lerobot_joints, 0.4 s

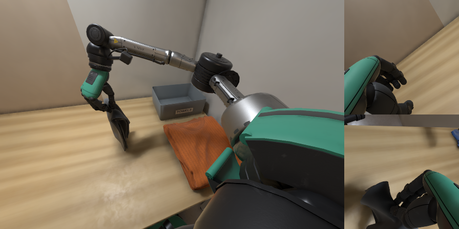R joints 102 40 -83 84 -68 88 119, 513 -137 228, 9 -24 -97, -27 93 -25, 0, tips 21 38 124, 22 54 126, 4 52 127, -13 47 121, -28 49 109. L joints 38 89 -29 119 82 -35 9, 522 294 225, 32 -14 -94, -85 40 -35, 31, tips 15 -24 124, 21 -69 125, 4 -69 125, -13 -70 122, -28 -72 109. Torso joints 246. Base. Head -43 35. Camera 118 -60 507, 52 -55 -65, -68 -73 8
{"right_j1.pos": 101.6, "right_j2.pos": 40.2, "right_j3.pos": -83.3, "right_j4.pos": 84.0, "right_j5.pos": -68.3, "right_j6.pos": 88.3, "right_j7.pos": 118.9, "right_grip.pos": 0, "right_thumb_x.pos": 21.2, "right_thumb_y.pos": 37.8, "right_thumb_z.pos": 124.2, "right_index_x.pos": 21.9, "right_index_y.pos": 54.4, "right_index_z.pos": 126.4, "right_middle_x.pos": 3.7, "right_middle_y.pos": 51.7, "right_middle_z.pos": 126.6, "right_ring_x.pos": -12.9, "right_ring_y.pos": 47.2, "right_ring_z.pos": 121.3, "right_little_x.pos": -27.6, "right_little_y.pos": 49.4, "right_little_z.pos": 109.2, "left_j1.pos": 37.9, "left_j2.pos": 89.3, "left_j3.pos": -29.3, "left_j4.pos": 119.5, "left_j5.pos": 81.9, "left_j6.pos": -34.5, "left_j7.pos": 9.1, "left_grip.pos": 32, "left_thumb_x.pos": 15.3, "left_thumb_y.pos": -23.7, "left_thumb_z.pos": 124.1, "left_index_x.pos": 20.6, "left_index_y.pos": -69.1, "left_index_z.pos": 124.9, "left_middle_x.pos": 4.0, "left_middle_y.pos": -69.5, "left_middle_z.pos": 125.0, "left_ring_x.pos": -12.8, "left_ring_y.pos": -69.7, "left_ring_z.pos": 121.9, "left_little_x.pos": -27.9, "left_little_y.pos": -72.2, "left_little_z.pos": 109.0, "t1.pos": 245.7, "forward.pos": 0.0, "left.pos": 0.0, "turn_left.pos": 0.0, "pan.pos": -42.9, "tilt.pos": 35.4}

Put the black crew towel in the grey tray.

{"right_j1.pos": 102.6, "right_j2.pos": 39.7, "right_j3.pos": -83.1, "right_j4.pos": 82.4, "right_j5.pos": -68.3, "right_j6.pos": 94.2, "right_j7.pos": 108.9, "right_grip.pos": 0, "right_thumb_x.pos": 21.8, "right_thumb_y.pos": 79.1, "right_thumb_z.pos": 99.0, "right_index_x.pos": 18.3, "right_index_y.pos": 27.8, "right_index_z.pos": 112.8, "right_middle_x.pos": 5.2, "right_middle_y.pos": 35.8, "right_middle_z.pos": 117.6, "right_ring_x.pos": -12.8, "right_ring_y.pos": 46.9, "right_ring_z.pos": 121.2, "right_little_x.pos": -27.8, "right_little_y.pos": 50.2, "right_little_z.pos": 109.1, "left_j1.pos": 37.9, "left_j2.pos": 89.4, "left_j3.pos": -29.3, "left_j4.pos": 119.5, "left_j5.pos": 81.9, "left_j6.pos": -34.5, "left_j7.pos": 9.0, "left_grip.pos": 32, "left_thumb_x.pos": 15.3, "left_thumb_y.pos": -23.8, "left_thumb_z.pos": 124.1, "left_index_x.pos": 20.6, "left_index_y.pos": -69.2, "left_index_z.pos": 124.8, "left_middle_x.pos": 4.0, "left_middle_y.pos": -69.4, "left_middle_z.pos": 125.1, "left_ring_x.pos": -12.8, "left_ring_y.pos": -69.6, "left_ring_z.pos": 122.0, "left_little_x.pos": -27.9, "left_little_y.pos": -72.2, "left_little_z.pos": 109.0, "t1.pos": 245.7, "forward.pos": 0.0, "left.pos": 0.0, "turn_left.pos": 0.0, "pan.pos": -42.9, "tilt.pos": 35.4}
